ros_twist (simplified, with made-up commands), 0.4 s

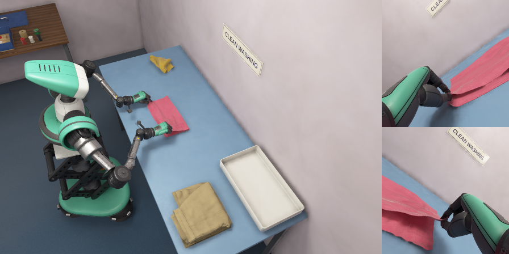R 572 -175 861, 63 3 -78, 77 3 63, 0, tips 13 41 123, 17 49 124, 6 45 63, -10 43 56, -22 42 51. L 553 154 825, 67 3 -74, -74 -3 -67, 0, tips 15 -38 126, 17 -51 125, 6 -45 63, -10 -43 56, -22 -42 51. Base. Camera 171 -1276 2320, 28 57 -77, 91 -42 2

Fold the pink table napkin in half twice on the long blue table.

right_twist: {linear: {x: -0.025, y: 0.000, z: -0.012}, angular: {x: 0.00, y: -0.06, z: -0.01}}
right_gripper: {position: 0.000}
right_thumb: {thumb_x: 0.000, thumb_y: 0.000, thumb_z: 0.000}
right_index: {index_x: 0.000, index_y: 0.000, index_z: 0.000}
right_middle: {middle_x: 0.000, middle_y: 0.000, middle_z: 0.000}
right_ring: {ring_x: 0.000, ring_y: 0.000, ring_z: 0.000}
right_little: {little_x: 0.000, little_y: 0.000, little_z: 0.000}
left_twist: {linear: {x: -0.029, y: 0.002, z: -0.003}, angular: {x: 0.00, y: 0.00, z: 0.00}}
left_gripper: {position: 0.000}
left_thumb: {thumb_x: 0.000, thumb_y: 0.000, thumb_z: 0.000}
left_index: {index_x: 0.000, index_y: 0.000, index_z: 0.000}
left_middle: {middle_x: 0.000, middle_y: 0.000, middle_z: 0.000}
left_ring: {ring_x: 0.000, ring_y: 0.000, ring_z: 0.000}
left_little: {little_x: 0.000, little_y: 0.000, little_z: 0.000}
cmd_vel: {linear: {x: 0.000, y: 0.000}, angular: {z: 0.000}}
